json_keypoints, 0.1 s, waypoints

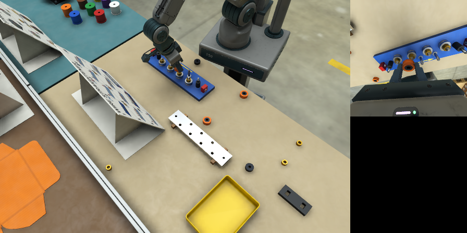R 397 -103 99, -30 17 -94, -47 -88 -1, 33. Base. Camera 1035 323 883, -45 -32 -83, -53 85 -4
{"arm": {"points": [433.1, -123.4, 212.1, 409.5, -80.1, 99.6, 384.9, -126.7, 99.1]}, "base": [0.0, 0.0, 0.000]}

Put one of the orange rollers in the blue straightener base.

{"arm": {"points": [412.1, -101.9, 209.3, 377.0, -77.4, 96.7, 370.1, -96.4, 96.5]}, "base": [0.1, 0.0, 0.000]}
